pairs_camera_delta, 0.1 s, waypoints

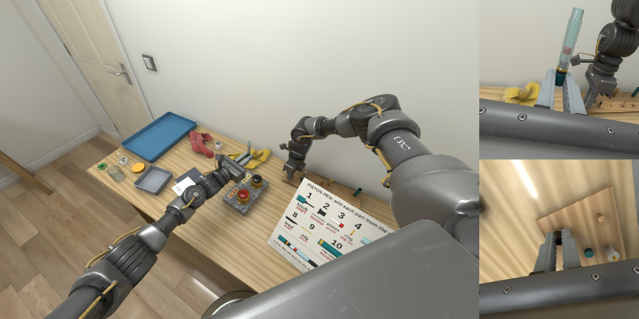R 245 80 888, 0 67 74, 68 -55 49, 10. L 36 -13 758, 70 -53 48, 71 52 -47, 12. Base. Head -20 48. Camera 749, 0 -67 -74

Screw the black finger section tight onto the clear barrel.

R: position x=-10 y=-54 z=-59 grip=-10 | L: position x=+0 y=+0 z=-1 rotation rx=-0.1 ry=+0.6 rz=+0.0 grip=-12 | base forward=+0 left=+0 turn_left=+0.0 | head pan=+0.5 tilt=+0.0
